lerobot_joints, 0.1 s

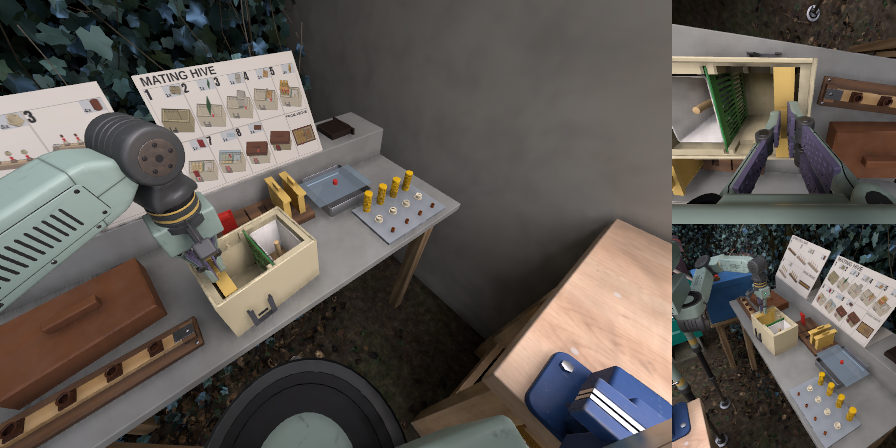R joints -91 104 67 129 67 98 109, 542 135 160, 3 2 -100, -48 88 0, 7. Torso joints 618. Base. Camera 233 -21 548, 66 -18 -73, -26 -96 0
{"j1.pos": -90.8, "j2.pos": 103.8, "j3.pos": 66.6, "j4.pos": 128.8, "j5.pos": 66.5, "j6.pos": 98.3, "j7.pos": 109.1, "grip.pos": 6, "t1.pos": 618.1, "forward.pos": 0.0, "left.pos": 0.0, "turn_left.pos": 0.0}

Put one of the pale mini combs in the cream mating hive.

{"j1.pos": -90.6, "j2.pos": 103.4, "j3.pos": 67.4, "j4.pos": 128.8, "j5.pos": 66.6, "j6.pos": 98.2, "j7.pos": 109.1, "grip.pos": 6, "t1.pos": 618.1, "forward.pos": -0.1, "left.pos": 0.0, "turn_left.pos": 0.0}
